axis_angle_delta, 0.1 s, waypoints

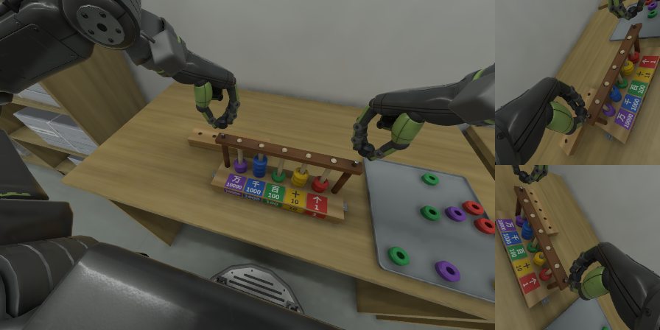R 373 -123 991, 2 1 -100, 82 58 3, 13, tips 15 31 124, 24 57 125, 6 61 125, -10 43 56, -22 42 51. L 372 164 992, 2 -3 -100, -82 57 -3, 14, tips 15 -33 124, 24 -61 125, 6 -62 125, -11 -42 56, -22 -42 51. Base. Camera 93 22 1224, 60 18 -78, 29 -96 0

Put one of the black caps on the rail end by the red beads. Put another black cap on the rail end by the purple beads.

right position: -0.2 0.2 -1.6; rotation: -0.61 0.79 0.08 0.1; gripper: 0.0; thumb: 0.1 1.3 -0.4; index: -0.1 -0.5 -0.2; middle: 0.0 -0.7 -0.3; ring: 0.0 0.0 0.0; little: 0.1 0.0 0.0
left position: -0.1 0.2 -1.5; rotation: 0.32 0.11 0.94 0.8; gripper: 0.0; thumb: 0.0 -1.2 -0.4; index: -0.2 0.8 -0.3; middle: 0.1 0.5 -0.2; ring: 0.0 0.0 0.0; little: 0.1 0.1 0.1
base: 0.0 0.0 0.0
